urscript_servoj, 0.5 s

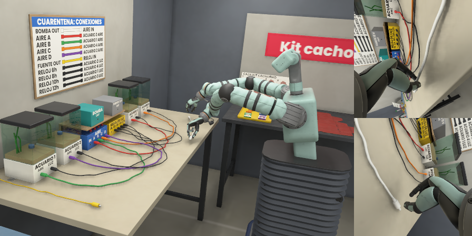R joints 95 59 -84 73 82 -51 22, 725 -264 883, 22 -34 -91, 85 53 0, 8, tips 13 25 104, 13 55 105, 5 36 62. L joints 117 28 -114 85 102 -107 113, 595 130 856, -9 66 -74, -99 -14 -1, 0, tips 13 -31 104, 13 -48 105, 6 -37 54. Torso joints 164. Base. Camera 147 1787 1501, 29 -91 -30, -94 -33 7
servoj([1.6554, 1.0244, -1.4702, 1.2762, 1.4342, -0.8942, 0.3800]) # right
rq_move(230) # right
set_thumb([0.013, 0.025, 0.104]) # right
set_index([0.013, 0.055, 0.105]) # right
set_middle([0.005, 0.036, 0.062]) # right
servoj([2.0367, 0.4910, -1.9929, 1.4792, 1.7747, -1.8723, 1.9649]) # left
rq_move(255) # left
set_thumb([0.013, -0.031, 0.104]) # left
set_index([0.013, -0.048, 0.105]) # left
set_middle([0.006, -0.037, 0.054]) # left
set_torso([0.164])
set_base([0.000, 0.000, 0.0000])

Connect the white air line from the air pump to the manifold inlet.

servoj([1.6507, 1.0269, -1.4540, 1.2521, 1.4956, -0.8878, 0.3298]) # right
rq_move(227) # right
set_thumb([0.013, 0.024, 0.104]) # right
set_index([0.012, 0.055, 0.105]) # right
set_middle([0.005, 0.036, 0.063]) # right
set_thumb([0.013, -0.036, 0.102]) # left
set_index([0.014, -0.043, 0.103]) # left
set_middle([0.005, -0.037, 0.055]) # left
set_base([0.000, 0.000, -0.0001])
